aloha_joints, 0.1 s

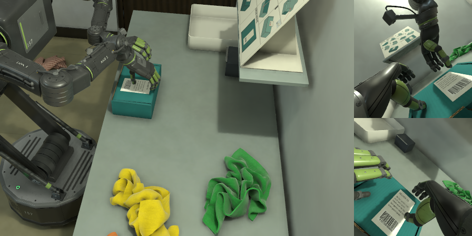R joints 90 17 -95 97 62 -66 68, 494 54 918, -11 5 -99, 93 35 -9, 61, tips 15 15 124, 21 92 125, 4 89 126, -13 83 122, -27 79 109. L joints 31 56 -71 136 138 69 -90, 453 159 926, 76 -8 -64, -64 6 -77, 68, tips 20 3 124, 21 -79 125, 4 -79 125, -12 -78 122, -27 -81 110. Torso joints 393. Base. Camera 925 -1071 2028, -17 66 -74, 96 29 4
[0.537, 0.979, -1.242, 2.375, 2.417, 1.208, -1.577, 0.70, 0.020, 0.003, 0.124, 0.021, -0.079, 0.125, 0.004, -0.079, 0.125, -0.012, -0.078, 0.122, -0.027, -0.081, 0.110, 1.568, 0.291, -1.663, 1.688, 1.074, -1.155, 1.193, 0.63, 0.015, 0.015, 0.124, 0.021, 0.092, 0.125, 0.004, 0.089, 0.126, -0.013, 0.083, 0.122, -0.027, 0.079, 0.109, 0.393, 0.000, 0.000, 0.000]

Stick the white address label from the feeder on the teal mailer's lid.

[0.516, 1.207, -1.196, 2.441, 2.431, 1.116, -1.446, 0.86, 0.020, 0.017, 0.120, 0.021, -0.080, 0.126, 0.004, -0.081, 0.126, -0.012, -0.081, 0.122, -0.027, -0.082, 0.110, 1.616, 0.445, -1.645, 1.829, 1.125, -1.172, 1.162, 0.56, 0.015, 0.014, 0.124, 0.021, 0.081, 0.125, 0.004, 0.082, 0.125, -0.012, 0.082, 0.121, -0.027, 0.083, 0.109, 0.395, 0.000, 0.000, 0.000]
